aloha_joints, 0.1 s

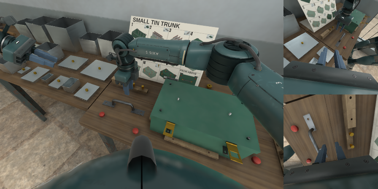R joints 87 -1 -95 63 -91 84 -4, 507 58 872, 0 0 -100, 93 -38 0, 29. L joints 84 60 -82 57 141 -88 92, 538 351 998, 8 -82 -57, -100 -9 0, 24. Torso joints 357. Base. Head 0 48. Camera 108 0 1283, 67 0 -74, 0 -100 0
[1.464, 1.041, -1.438, 0.995, 2.467, -1.538, 1.600, 0.21, 1.513, -0.024, -1.660, 1.091, -1.580, 1.467, -0.065, 0.26, 0.357, 0.000, 0.000, 0.000, 0.000, 0.839]

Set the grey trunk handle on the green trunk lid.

[1.464, 1.042, -1.437, 0.996, 2.467, -1.538, 1.600, 0.21, 1.517, -0.024, -1.660, 1.120, -1.580, 1.470, -0.046, 0.26, 0.357, 0.000, 0.000, 0.000, 0.001, 0.839]
